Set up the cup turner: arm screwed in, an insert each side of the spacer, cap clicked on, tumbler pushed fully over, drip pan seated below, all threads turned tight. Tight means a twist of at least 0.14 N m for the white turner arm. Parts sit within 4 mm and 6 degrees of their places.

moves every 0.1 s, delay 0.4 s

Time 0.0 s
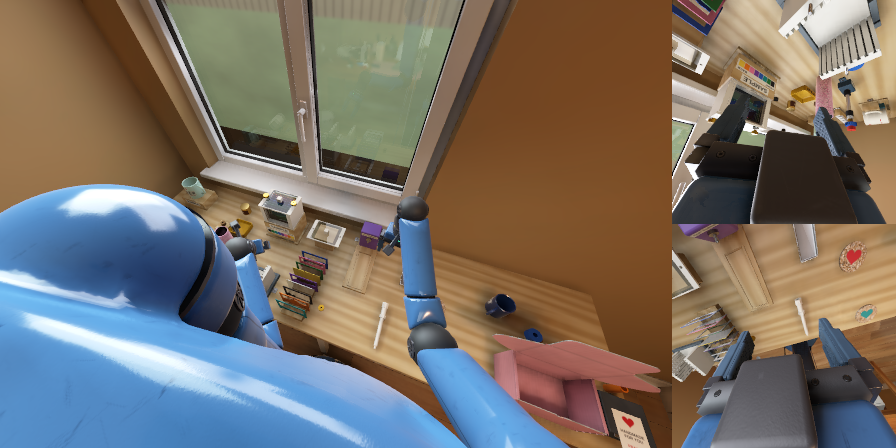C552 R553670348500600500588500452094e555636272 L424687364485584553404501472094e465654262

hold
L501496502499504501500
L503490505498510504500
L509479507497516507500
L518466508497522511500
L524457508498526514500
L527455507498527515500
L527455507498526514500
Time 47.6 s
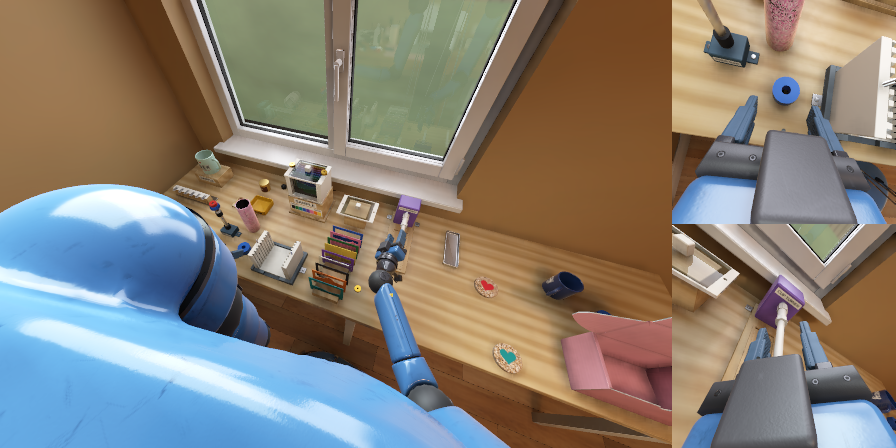C552 R561675374541518590565426485044e551650245 L400693366521575562595500468072e449653279

R506509509494506537500
R501508505495505537500
R498511506496507534500
R497515509497509529500
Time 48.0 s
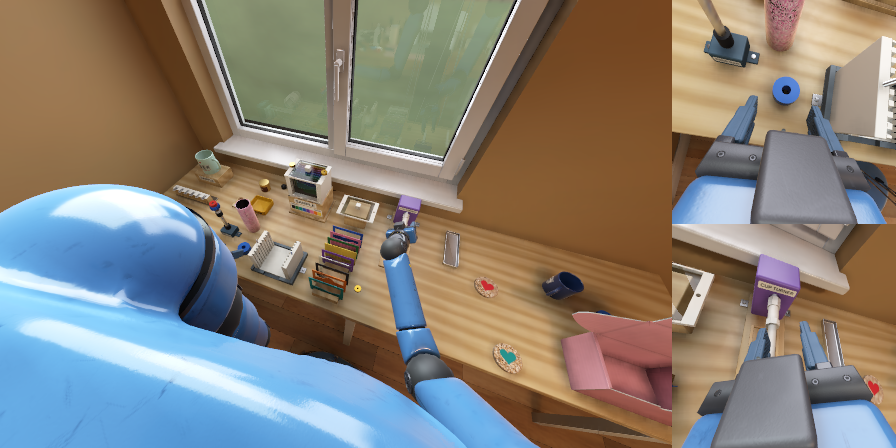C552 R572674382542554574589458480044e553644259 L400693366521575562595500468072e449653279

R498520513498506517500
R500522517499502506500
R500519515
R500512511500500500460
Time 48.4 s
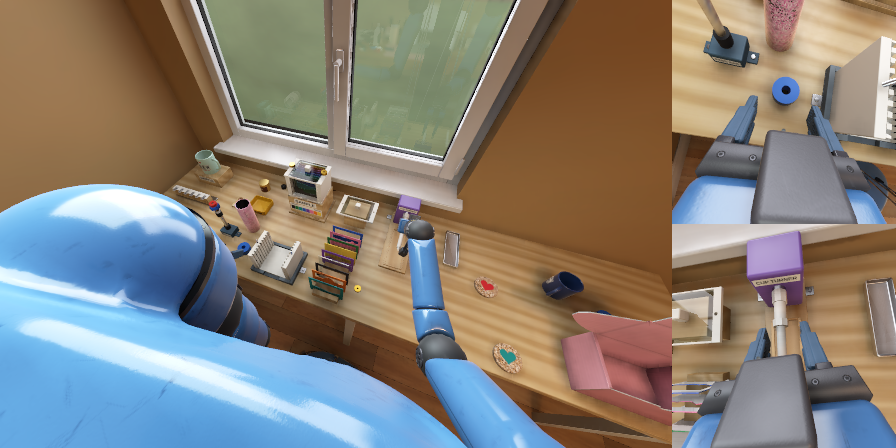C552 R573678386513574566596508472044e560639268 L400693366521575562595500468072e449653280

R500506505500500500460
R500501501500500500460
R500500499500500500460
R500500500500500500471
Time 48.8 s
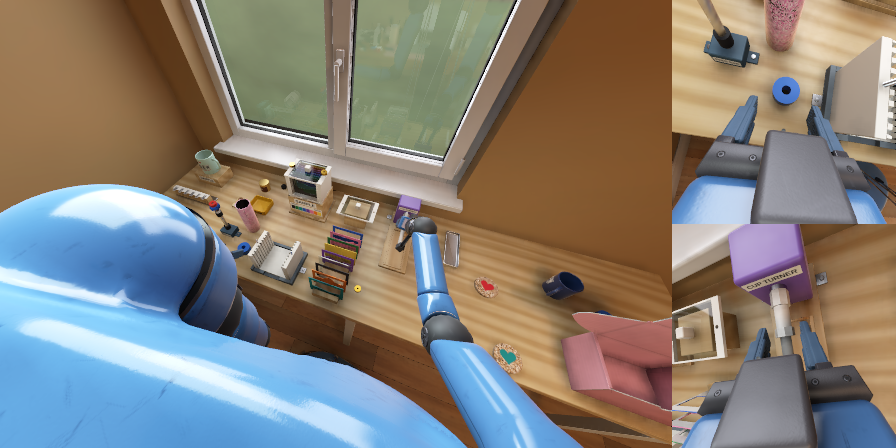C552 R573687392504577564592523467044e562633276 L400693366521575562595500468072e449653279

hold
hold
hold
R499500500502500503500
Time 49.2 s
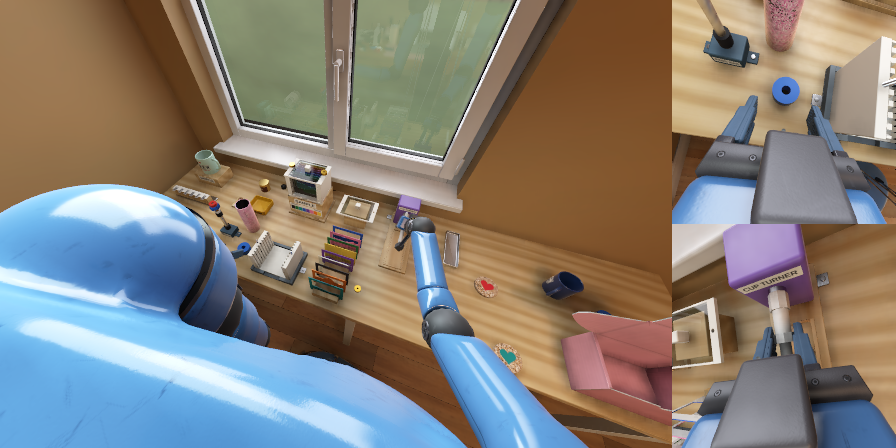C552 R573689394504577564591523466027e562631278 L400693366521575562595500468072e449653279

R499500500503500506500
R499500500503500508500
R499499500503500509500
R499499500503500509500
R499499500503500508500
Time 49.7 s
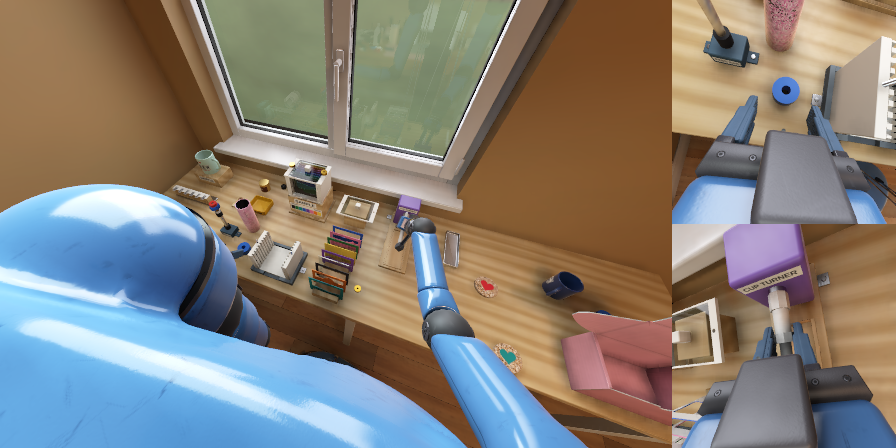C552 R573689394503576565591525467027e562631278 L400693366521575562595500468072e449653279

R499499500503501507500
R499499500503500507500
R499499500502500505500
hold
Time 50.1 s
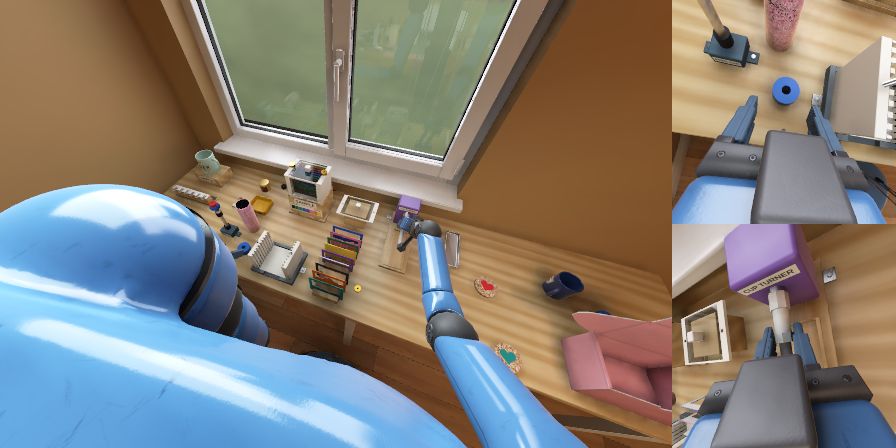C552 R573689394494573568588536468027e565632276 L400693366521575562595500468072e449653279

hold
hold
R499499500500500500519
hold
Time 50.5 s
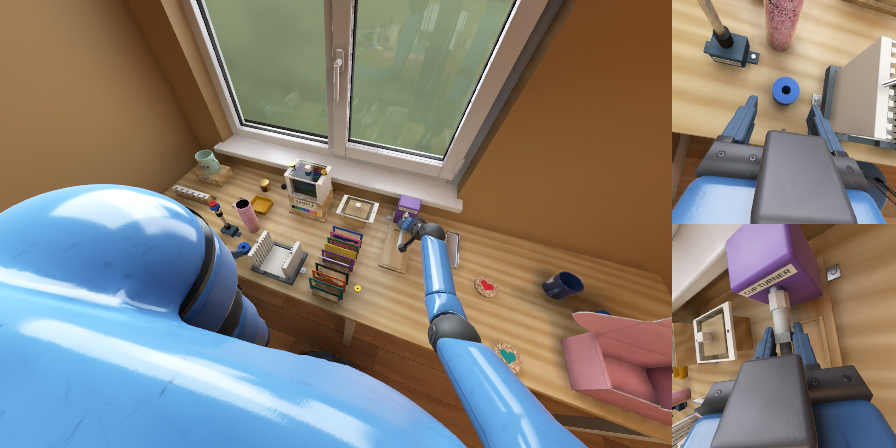C552 R573688394490571570585543469027e566633276 L400693366521575562595500468072e449653279

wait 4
R500499498 L501501501
R502492492 L503506505
R503484484 L506513511
R506478476 L508520516
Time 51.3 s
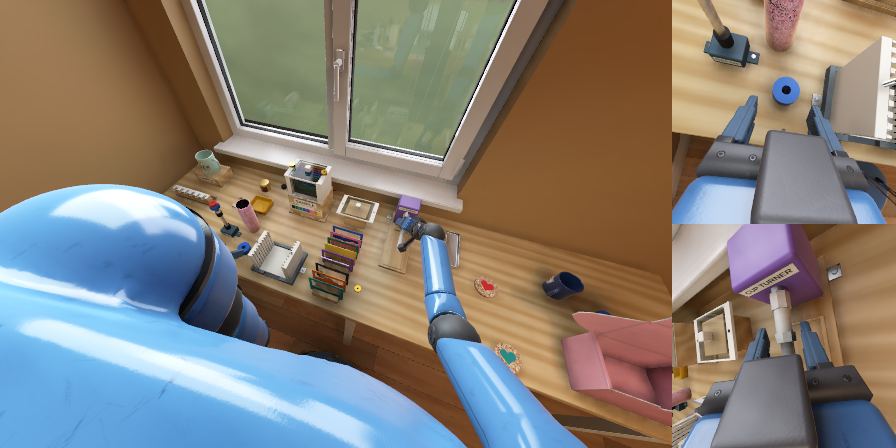C552 R573688394489571570585543469046e566633276 L400693366521575562595500468072e449653279

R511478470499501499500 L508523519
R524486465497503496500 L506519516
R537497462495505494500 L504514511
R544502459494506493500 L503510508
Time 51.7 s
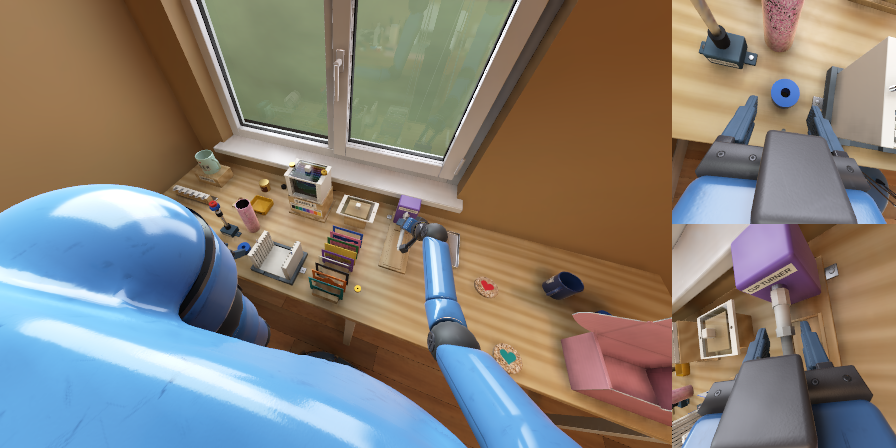C552 R573685390489571570585543469046e565636271 L401696369521575562595500468072e449653280

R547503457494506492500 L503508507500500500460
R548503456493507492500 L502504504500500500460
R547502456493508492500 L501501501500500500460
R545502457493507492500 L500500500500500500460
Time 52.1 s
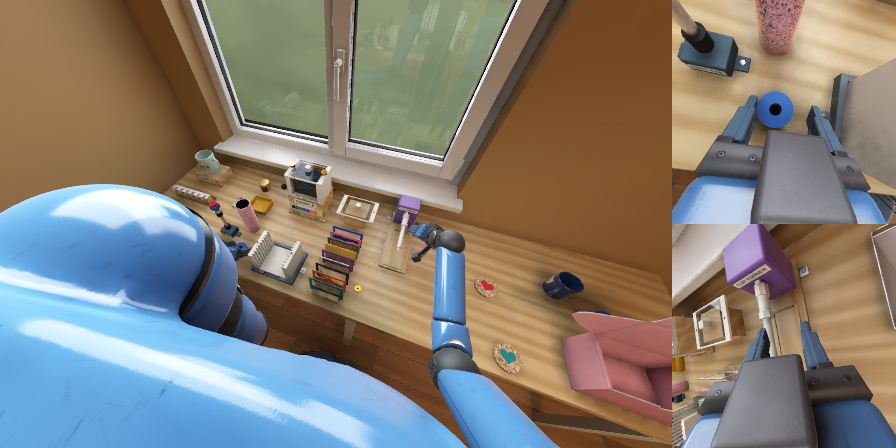C552 R583678376496574567585537464046e566644259 L404705376521575562595500468072e448652283

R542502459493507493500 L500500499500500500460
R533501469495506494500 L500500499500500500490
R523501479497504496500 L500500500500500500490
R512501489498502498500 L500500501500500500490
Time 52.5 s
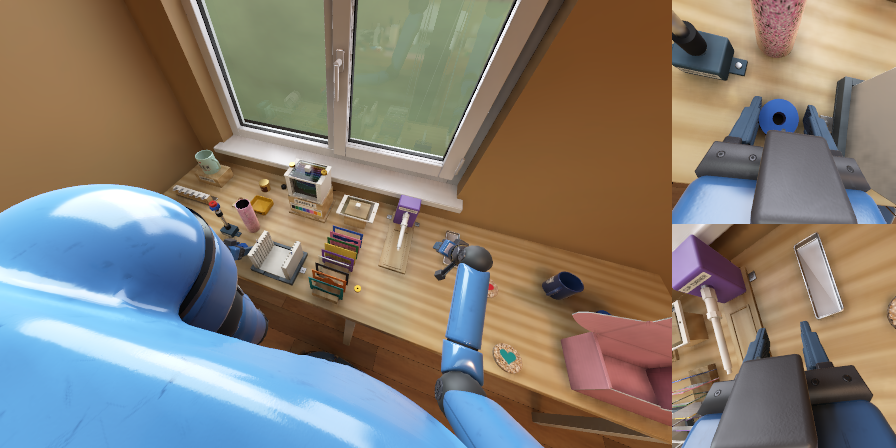C552 R601679359509579560585525454046e568648249 L404707378521575562595500468061e447652284

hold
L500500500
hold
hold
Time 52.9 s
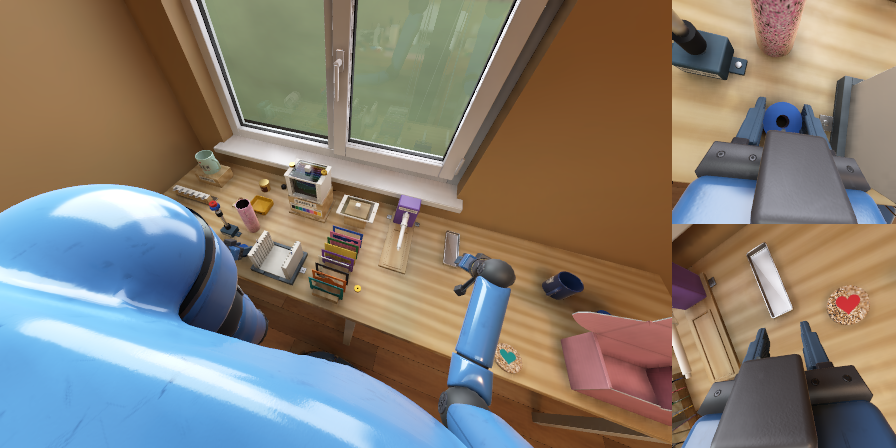C552 R618680343523582552582513444046e569650243 L404707378521575562595500468050e447652284

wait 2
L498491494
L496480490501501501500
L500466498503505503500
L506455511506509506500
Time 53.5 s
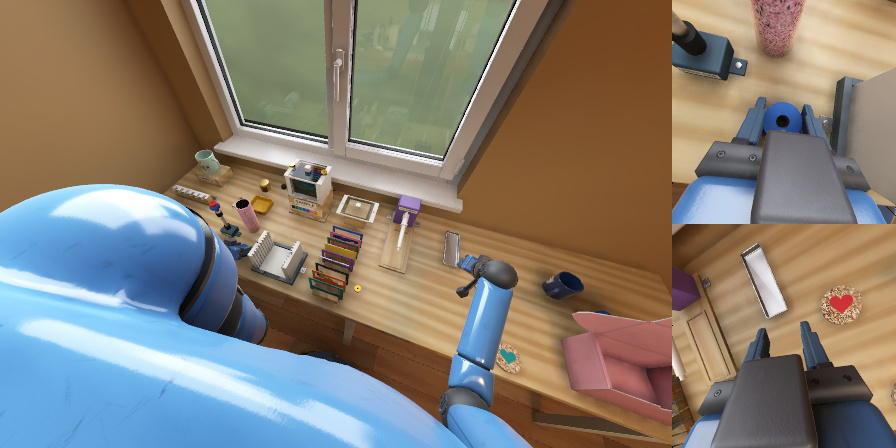C552 R619680342524582551582512444046e569650243 L405707378521575562595500468050e447652284

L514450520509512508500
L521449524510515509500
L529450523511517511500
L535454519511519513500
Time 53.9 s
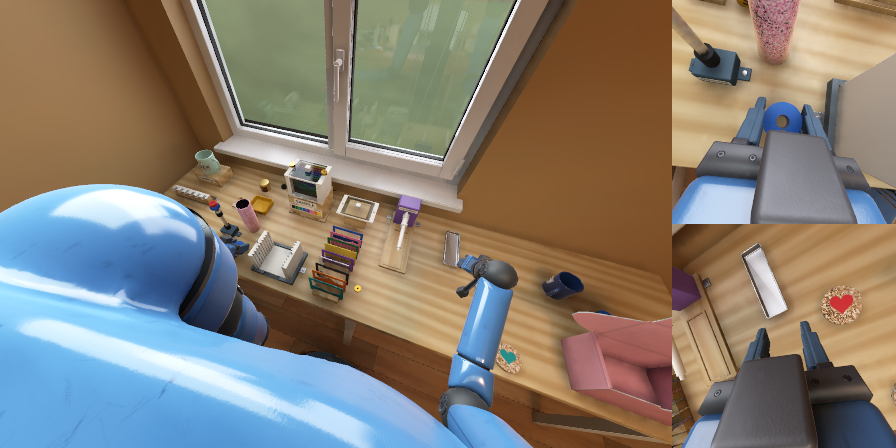C552 R619680342524582551582512444046e569650243 L404696377522574564593504463050e448652283

L545463512512521516500
L552472504512523518500
L557484496511524520500
L560495491509524521500
